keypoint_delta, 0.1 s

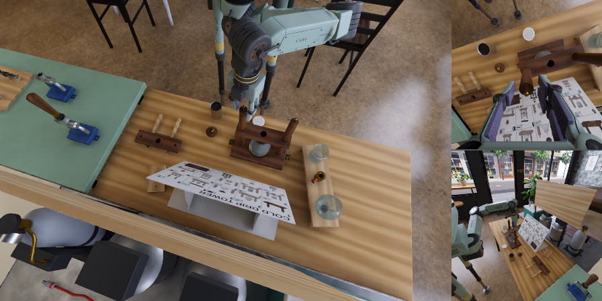R 36 569 378, -1 100 0, 83 0 -56, 42. Base. Camera 843, -3 92 39, 100 3 0

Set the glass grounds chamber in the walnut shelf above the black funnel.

R499471500481500513521500486 B500500500
